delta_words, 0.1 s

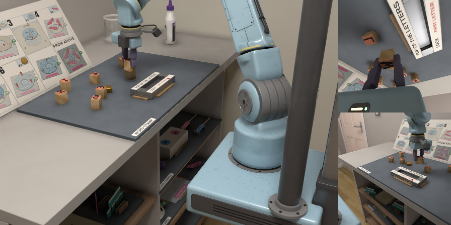R -116 484 1357, 0 100 0, 71 0 -71, 28. Camera 573, 0 44 90, 100 0 0

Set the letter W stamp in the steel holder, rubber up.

R right 49 down 6 away 2 ccw 10 close 28
